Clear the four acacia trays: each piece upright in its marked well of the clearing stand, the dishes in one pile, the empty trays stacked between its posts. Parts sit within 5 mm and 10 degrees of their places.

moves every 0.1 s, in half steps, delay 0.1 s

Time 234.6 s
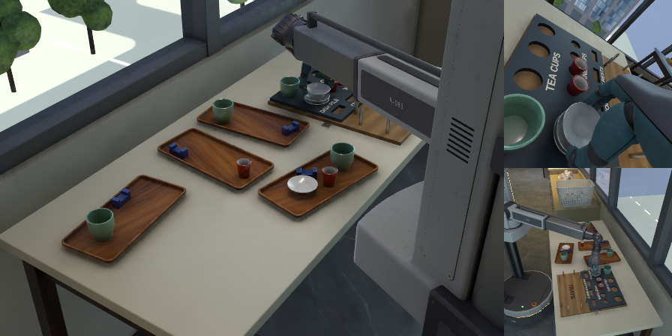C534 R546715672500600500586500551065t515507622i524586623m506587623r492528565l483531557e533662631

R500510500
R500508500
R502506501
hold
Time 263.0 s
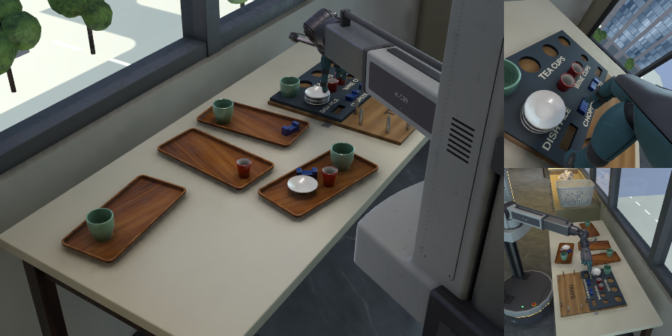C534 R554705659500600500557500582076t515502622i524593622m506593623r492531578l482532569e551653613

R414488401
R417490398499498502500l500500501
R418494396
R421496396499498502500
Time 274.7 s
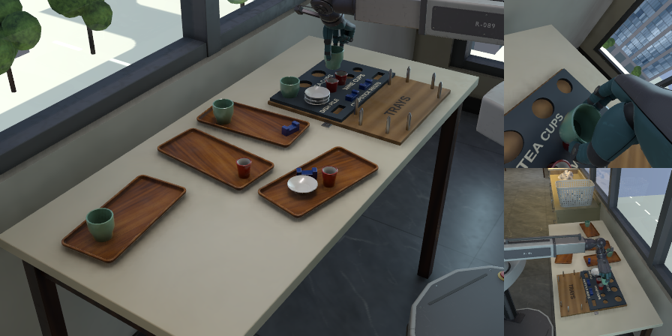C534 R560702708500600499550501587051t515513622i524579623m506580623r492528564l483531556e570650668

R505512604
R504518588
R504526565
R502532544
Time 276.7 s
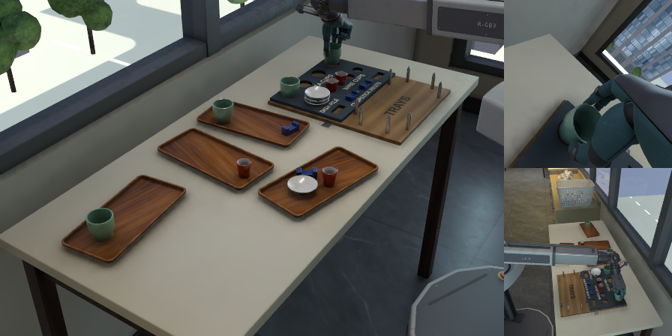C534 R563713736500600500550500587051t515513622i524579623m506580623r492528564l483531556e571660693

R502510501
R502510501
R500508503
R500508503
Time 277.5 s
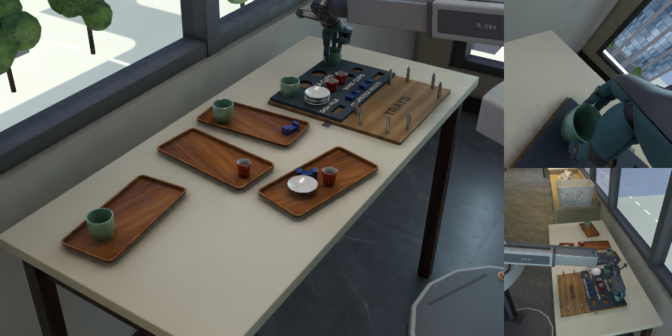C534 R563717736500600500550500587051t515513622i524579623m506580623r492528564l483531556e571663693

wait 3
R502502501
hold
hold
R503500500t500510498i500495500m500494499r500500499l500500501
Rt500503500i500498500m500498500l500500501
R502500501t500499500i500501500m500501500r499500500l501500500
Rr499500500l501500500
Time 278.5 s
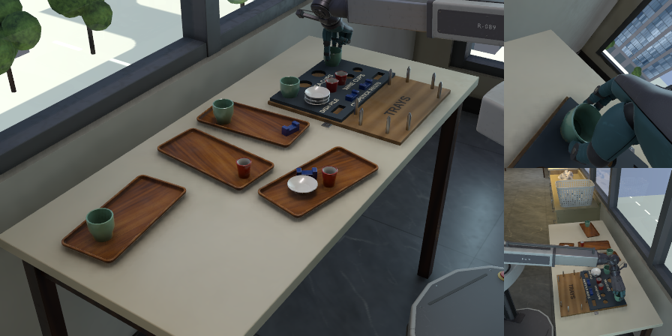C534 R563717735500600500550500587052t515513622i524580623m506580623r492528564l483531557e571663693

Rt500499500i500501500r500500499
Rt500499500m500501500r500500499
R502498501t500497500i500503500m500503500
R502494501t500494500i500507500m500507500r500500503l500500503
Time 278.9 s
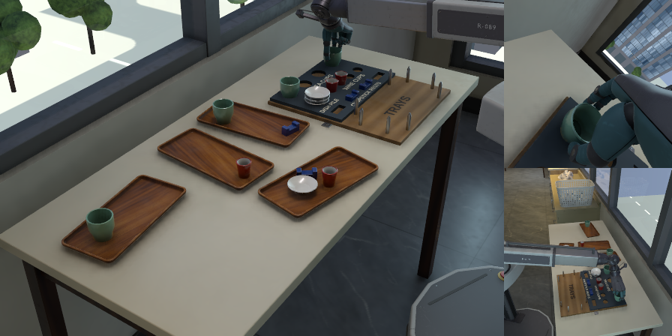C534 R563717735500600500550500587055t515512622i524582623m506582623r492528564l483531556e571663693

R502484501i500508500m500507500l500500508
R500474500t500501500i500501500m500501500r500502508l500500507
R495464496500498500500t500499500i500501500m500501500r500501506l500501509
R487460488500496500500t500496500i500504500m500504500
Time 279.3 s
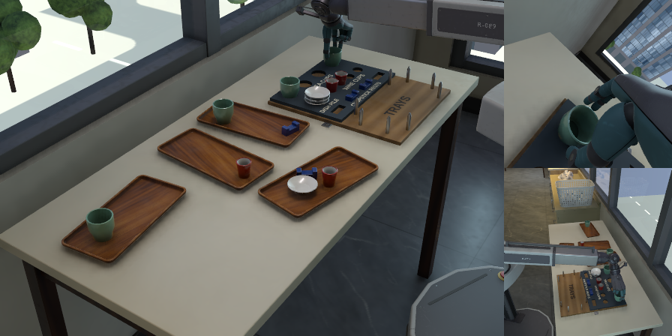C534 R563713735500600500549500587065t515508622i524587623m506588623r492529571l483530563e571658692

R472466474502492501500t500494500m500506500r499501503l500501505
R457476458500488500500m500504500r499501503l500502504
R440482443500484500500l500501502
R425484429500480500500r500501502l500501502
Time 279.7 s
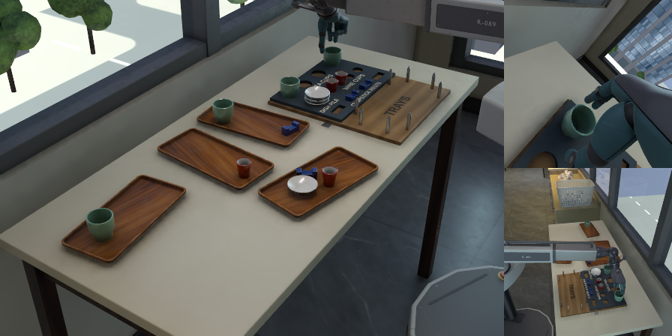C534 R557707730500600500545500590075t515502622i524592622m506593623r491530576l482531568e567654687

R417488421500476500500
R413492415499472502500
R412494414499470502500
R410494413499470502500
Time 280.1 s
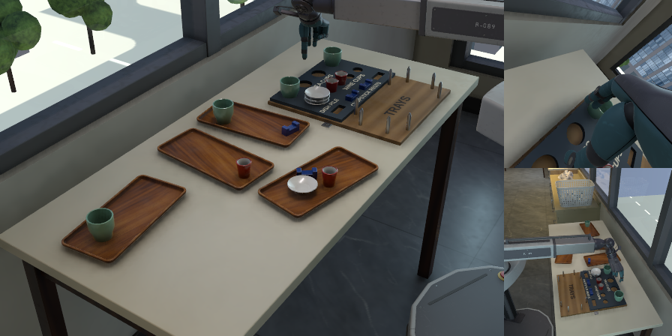C534 R540704713500600501528499596076t515502622i524592622m506593623r491531578l482532570e557652671

R410496413499468502500
R410498413499468502500
R410498413499468502500
R410498413499468502500
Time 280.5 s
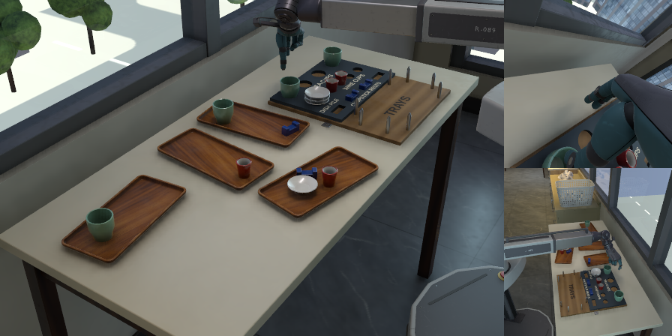C534 R520703694500600501506499600076t515502622i524592622m506593623r491531578l482532570e545651655

R410500413498468499500
R411502416500470500500
R411502416499472502500
R415504417499474502500
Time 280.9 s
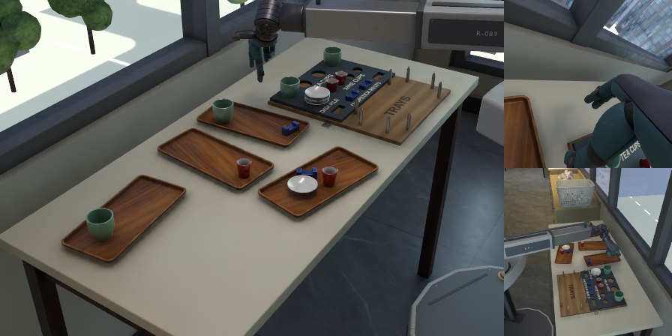C534 R501703675501600501482499598076t515502622i524592622m506593623r491531578l482532570e533651640

R425504427499478502500
R434506438499480502500
R447510450499484502500
R460514463499490502500
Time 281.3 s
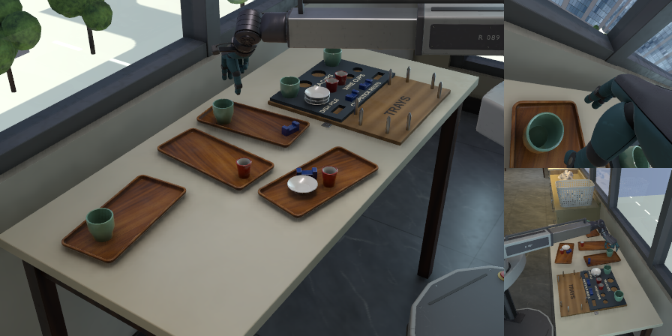C534 R482704657500600501464499593076t515502622i524592622m506593623r491531578l482532570e519652625

R477518480499494502500
R490520490
R498514499
hold
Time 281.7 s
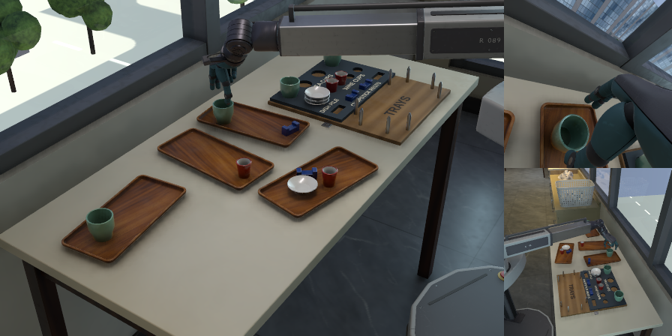C534 R478708652500600500461499592076t515502622i524592622m506593623r491531578l482532570e517656623

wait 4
R500498503
hold
hold
hold
R503510502t500504500i499496501m500497500
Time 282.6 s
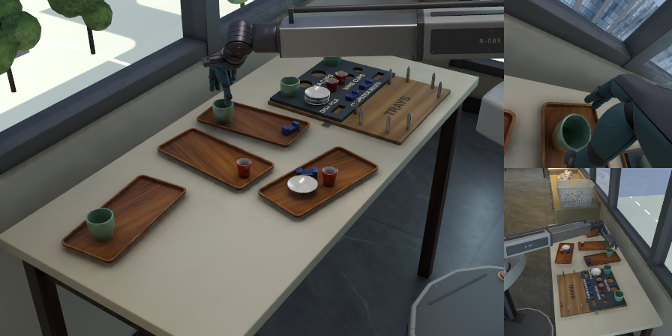C534 R478709653499600500461500592076t515502622i524592622m506593623r491531578l482532570e517656623

R504520501t500507500i499493501m500493500
R504528501t500510500i500495501m500490500
R504530501t500508500i500496500m500495500
R503528502t500501500m500496500
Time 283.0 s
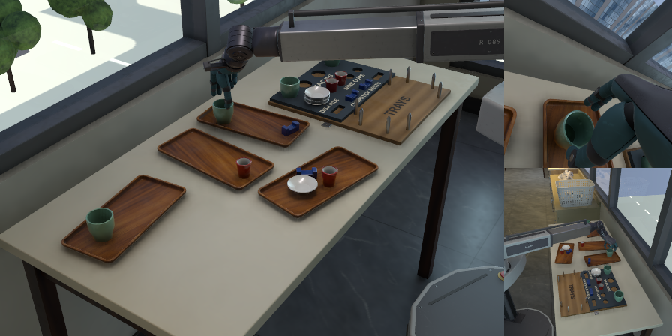C534 R478712652500600500461500592063t515508622i523586623m506586623r491531578l482532570e518659623

R502522501t500499500i500498500
R502516501t500500499i500497500m500498500
R502512501498500499500t500502500i500501500
Rt500504500i500499500m500497500r500500499l501500500
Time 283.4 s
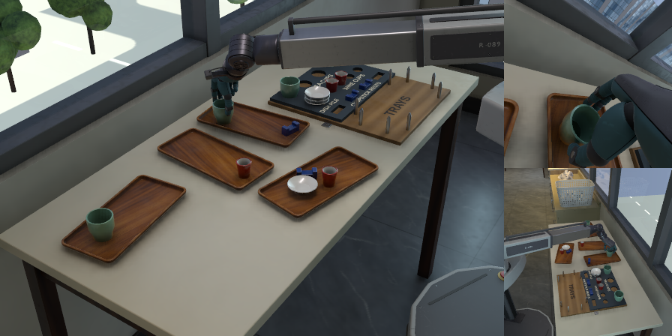C534 R479717652499600500461499592058t515510622i524583623m506583623r491531578l482532570e518663623

Rt500508499i500496500m500494499r500499496l501499497
Rl502499496
Rt500511499i500495500m500493499r500499496
Rt500511499r500499496l502500496
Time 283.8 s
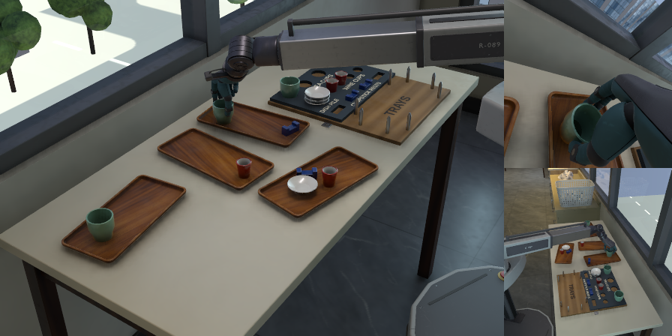C534 R479718652500600500461500592053t515513622i524581623m506581623r492531576l482531567e518664623

Rt500513498i499494500m500491499r500499496l501499496
R500500503r500499496l501499496
Rt501513498r500499496l501499496
Rr500499496
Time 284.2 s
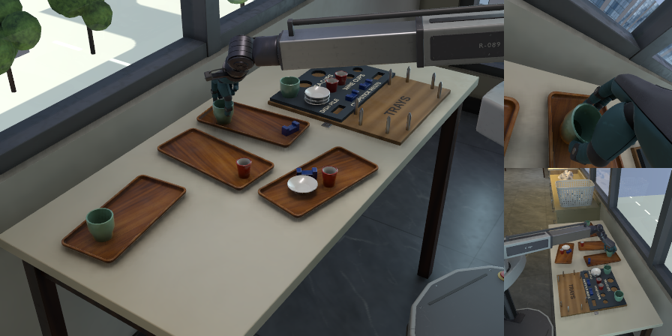C534 R479718652500600500461500592051t515514622i523580623m506580623r492529571l484530562e518664623

R502496501r500499496l500500498
R502484501t500514498r500499496l500501498
R504468505
R512454514r500500497l500501499
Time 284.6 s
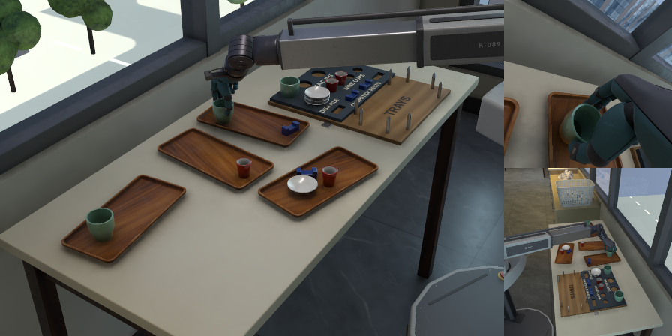C534 R479717652500600500461500592051t516514622i523580623m506580623r492528567l483530558e518663623

R525444524
R544444541
R562454557r500501498
R579462574
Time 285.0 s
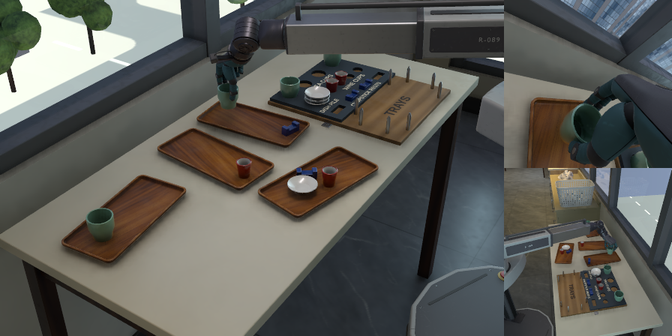C534 R484707657500600500461500592051t515514622i523580623m506580623r492528565l483531557e523654627

R591472585
R596480589
R596484589
R597488590
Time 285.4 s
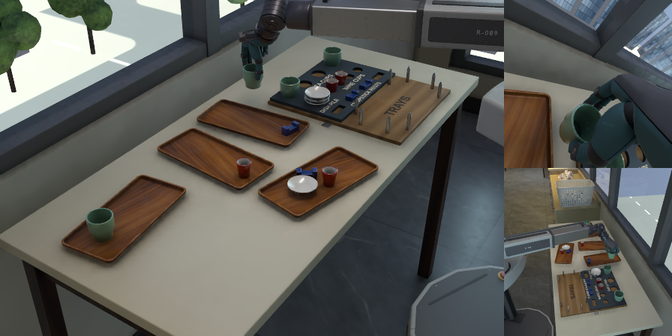C534 R505700676500600499461500592051t515514622i523580623m506580623r492529565l483531557e545648645

R597494590
R599498591
R597500590
R596506589
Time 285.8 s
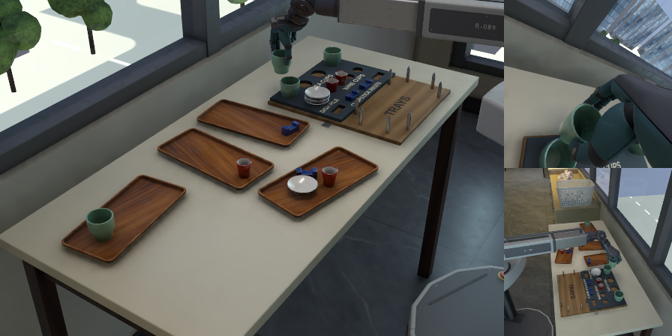C534 R526699695500600499461500592051t515514622i523580623m506580623r492529565l483531557e565647661

R593512587
R583518577
R569526564
R550536547
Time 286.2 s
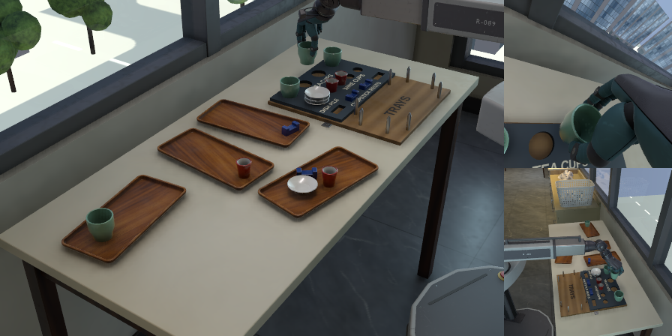C534 R544702712500600499461500592051t515514622i523580623m506580623r492529565l483531557e580650674

R532544531
R518540516
R508530506
R503516502
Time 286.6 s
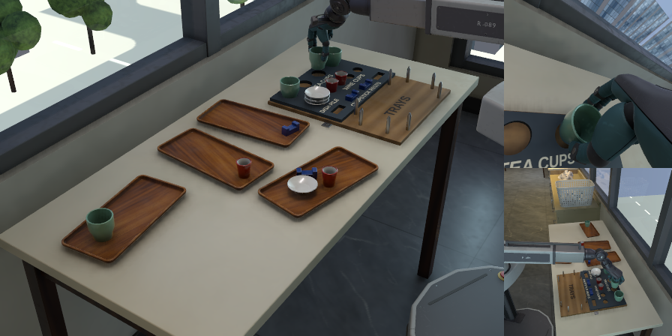C534 R550710718500600499461500592051t515514622i523580623m506580623r492529565l483531557e583656678

hold
R502500501501500498500
hold
hold
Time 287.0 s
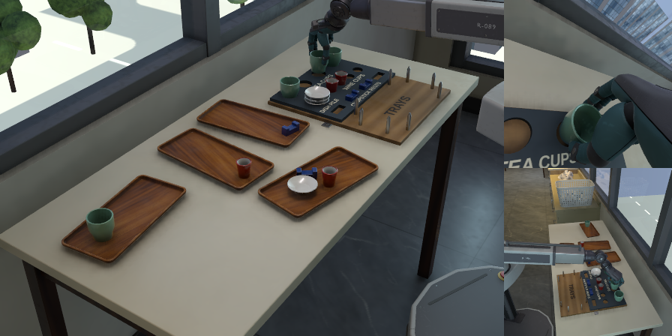C534 R551712718501600500461500592051t515514622i523580623m506580623r492529565l483531557e583658677

hold
R500502503
R502506504503500500500
R503508502
R502510501
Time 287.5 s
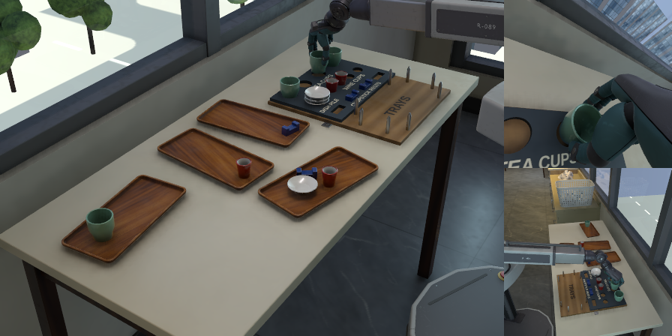C534 R551713718501600501461499592051t515514622i523580623m506580623r492529565l483531557e583659677

R502510501
R500508503
R500508503
R502508501
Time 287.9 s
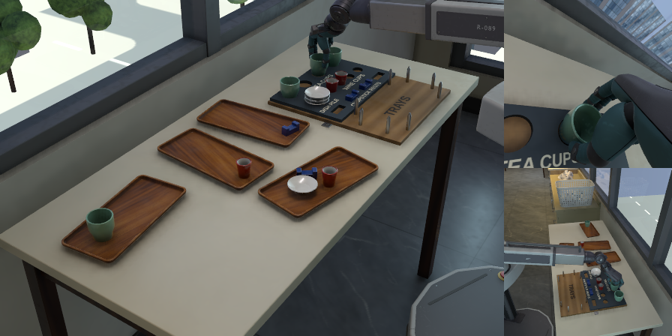C534 R551715718501600502461499592051t515514622i523580623m506580623r492529565l483531557e583661677

R502508501
R502508501
hold
hold
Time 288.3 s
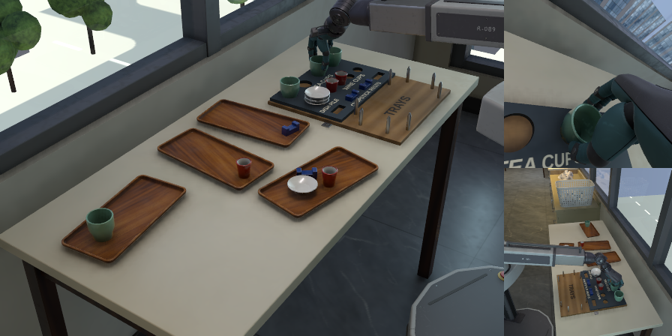C534 R551717718501600502461499592051t515514622i523580623m506580623r492529565l483531557e583663677

hold
Rt500507499i500498500m500496499
R500498503t500501500i500501500m500501500r500500501
Rt500499500r500500501
Rr500500499
Rt500499500i500501500m500501500r500500499
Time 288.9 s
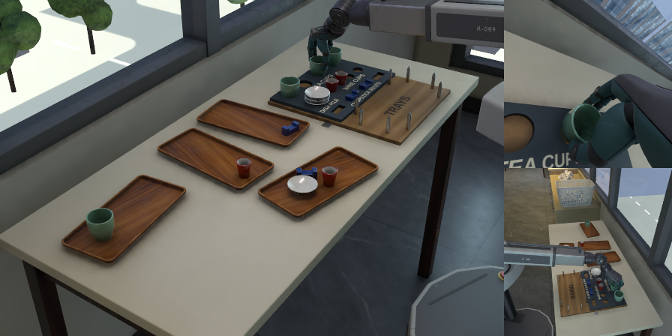C534 R551717718501600502461499592054t515513622i524582623m506582623r492529566l483531557e583662677

Rt500499500
R502498501t500495500i500505500m500505500r500500501
R502494501t500494500i500507500m500508500r500500503l499501504
R502484501l500500508
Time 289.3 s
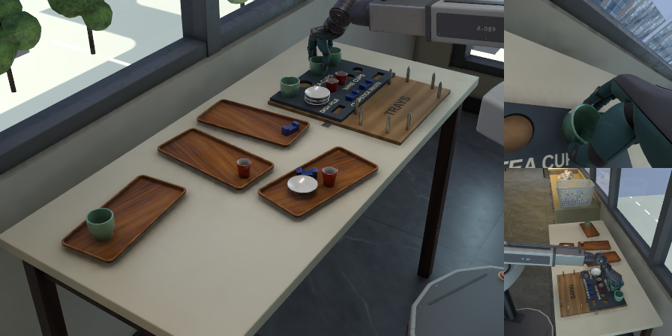C534 R551716718501600502461499592061t515509622i524585623m506585623r492529566l483531557e583662677

R502474501t500504500i500500499m500496500r499503511l499501513
R502464494499502502500t500506500i500497500m500495500l500501510
R500458483i500495500
R498464463500504500500t500503499i500495500m500497499
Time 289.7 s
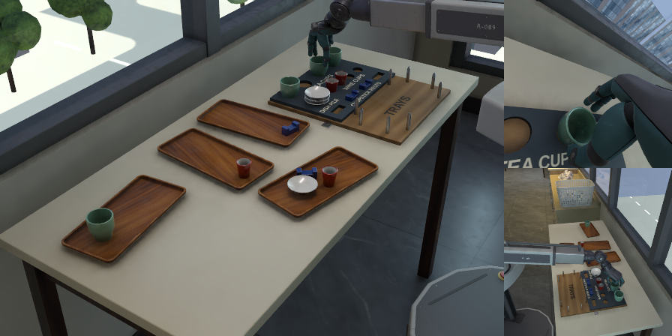C534 R551710717500600501462499592059t515511622i524586623m506584623r492531577l482532570e584656675

R498474443500504500500t500501500
R497480418499506502500t500501500m500498500
R497484398497510500500t500501500i500497500m500497500r500499499
R495488386498512499500t500499500i501500500m500499500r500499500
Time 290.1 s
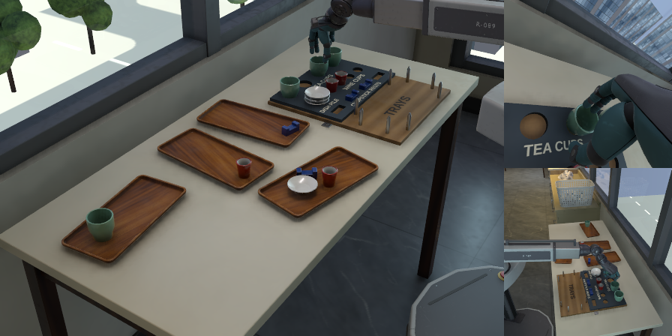C534 R550705705500600501464499593054t515513622i523582623m506582623r492532578l482532571e583653665

R494490381500512500500t499500500i500501500
R494492378499512502500i500501500m500501500
R493494375497514500500t500501500
R493496375497514500500
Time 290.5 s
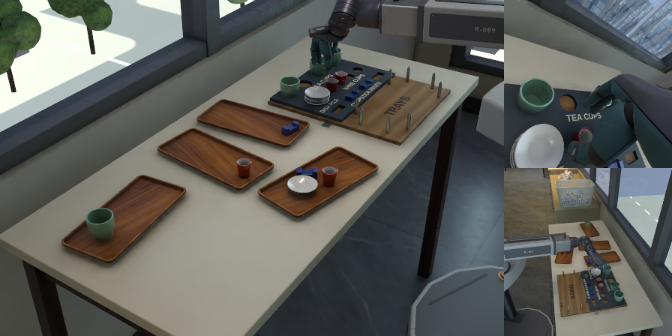C534 R549702676499600501474499597053t515513622i524581623m506581623r492531578l482532571e582650636

R493498375498514499500
R493500375498514499500
R492500377497514500500
R493500375497516500500
